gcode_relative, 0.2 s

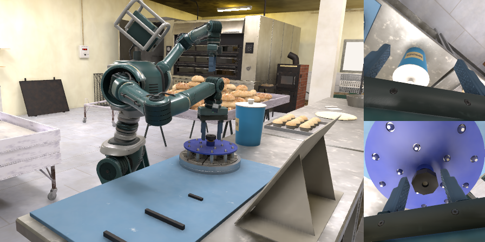R 414 -192 123, -1 1 -100, -90 -43 0, 54. L 356 217 375, 0 0 -100, 0 100 0, 110. Base. Camera 540 -1359 436, -20 96 -21, 98 21 3

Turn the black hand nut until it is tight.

T1 G91 G1 X0.0 Y-0.4 Z12.6
